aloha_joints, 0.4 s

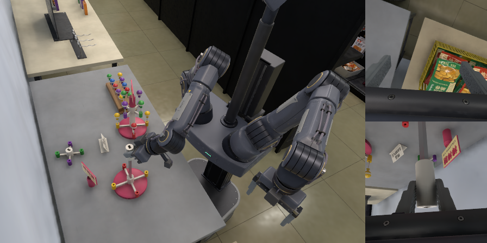R joints -62 58 -42 85 -30 66 110, 514 -78 243, 29 -65 -71, 91 41 0, 29. L joints -8 3 -23 83 -18 89 -16, 380 403 393, 0 0 -100, 0 100 0, 110. Torso joints 554. Base. Camera 857 428 1068, -54 -44 -72, -73 67 13
[-0.133, 0.055, -0.408, 1.441, -0.316, 1.554, -0.282, 1.00, -1.083, 1.012, -0.741, 1.482, -0.516, 1.149, 1.921, 0.26, 0.554, 0.000, 0.000, 0.000]

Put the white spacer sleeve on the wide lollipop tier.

[-0.133, 0.056, -0.408, 1.440, -0.316, 1.554, -0.282, 1.00, -1.042, 1.146, -0.718, 1.522, -0.499, 1.009, 2.018, 0.21, 0.554, 0.000, 0.000, 0.000]
